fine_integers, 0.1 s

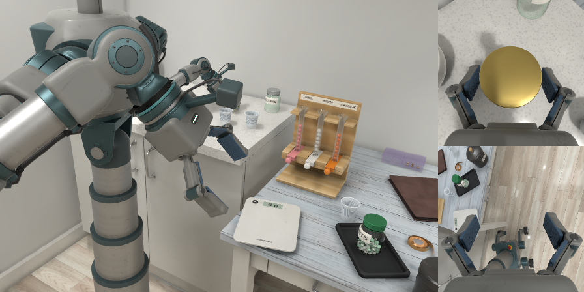R 350 -367 422, 62 15 -77, -13 -95 -28, 96. L 229 756 151, 65 31 -70, 43 -90 0, 89. Base. Camera 395 -822 698, -13 89 -43, 99 16 4
35010,-36655,42162,-27375,3160,-9374,9600,22859,75558,15105,-26817,-6104,-11316,8880,0,0,0

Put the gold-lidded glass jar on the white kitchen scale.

34985,-36660,42168,-27377,3159,-9372,9600,22849,75555,15130,-26817,-6105,-11313,4878,0,-6,-2
